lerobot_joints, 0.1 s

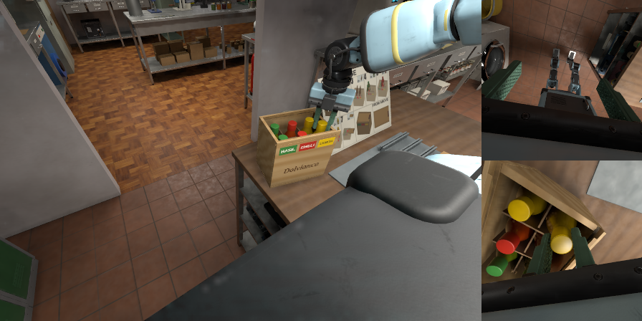R joints -21 127 0 88 -52 60 59, 414 -554 1061, 0 0 -100, -87 -49 0, 28. L joints 137 22 -85 76 -59 115 -118, 415 121 1383, 0 0 -100, 0 -100 0, 110. Torso joints 508. Base. Head -33 44. Camera 95 -45 1437, 60 -39 -70, -54 -84 0
{"right_j1.pos": -20.6, "right_j2.pos": 126.6, "right_j3.pos": -0.4, "right_j4.pos": 88.0, "right_j5.pos": -52.2, "right_j6.pos": 60.5, "right_j7.pos": 58.5, "right_grip.pos": 26, "left_j1.pos": 137.3, "left_j2.pos": 22.2, "left_j3.pos": -85.0, "left_j4.pos": 75.8, "left_j5.pos": -58.6, "left_j6.pos": 115.2, "left_j7.pos": -117.6, "left_grip.pos": 100, "t1.pos": 507.8, "forward.pos": 0.0, "left.pos": 0.0, "turn_left.pos": 0.0, "pan.pos": -33.0, "tilt.pos": 44.0}

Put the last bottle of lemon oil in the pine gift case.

{"right_j1.pos": -22.8, "right_j2.pos": 126.4, "right_j3.pos": -0.2, "right_j4.pos": 88.3, "right_j5.pos": -52.8, "right_j6.pos": 58.4, "right_j7.pos": 59.1, "right_grip.pos": 1, "left_j1.pos": 137.2, "left_j2.pos": 22.3, "left_j3.pos": -85.0, "left_j4.pos": 75.8, "left_j5.pos": -58.6, "left_j6.pos": 115.2, "left_j7.pos": -117.6, "left_grip.pos": 100, "t1.pos": 508.0, "forward.pos": 0.0, "left.pos": 0.0, "turn_left.pos": 0.0, "pan.pos": -32.8, "tilt.pos": 43.9}
